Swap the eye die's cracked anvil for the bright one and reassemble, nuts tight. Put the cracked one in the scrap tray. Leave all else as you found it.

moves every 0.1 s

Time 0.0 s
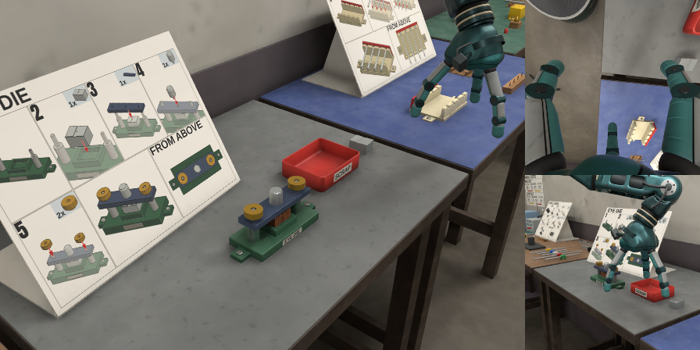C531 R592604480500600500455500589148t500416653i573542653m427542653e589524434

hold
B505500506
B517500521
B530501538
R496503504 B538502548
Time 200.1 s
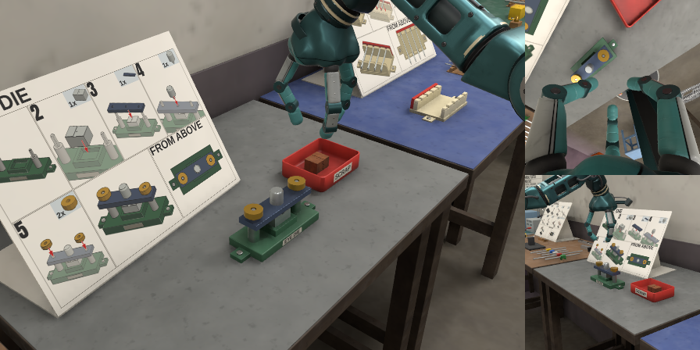C531 R521586435500600500595500468051t500466653i529517653m471517652e578550381

hold
hold
hold
hold
hold
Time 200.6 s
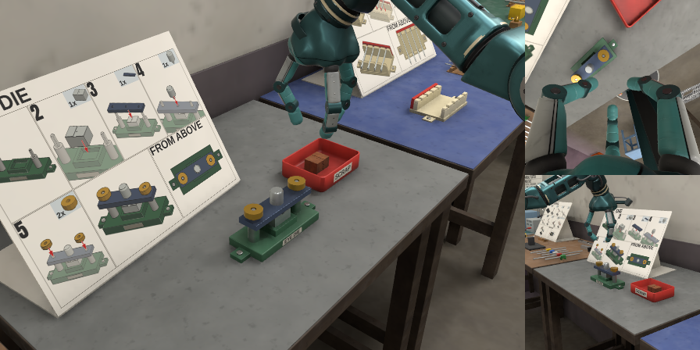C531 R521586435500600500595500468051t500466653i529517653m471517652e578550381

done
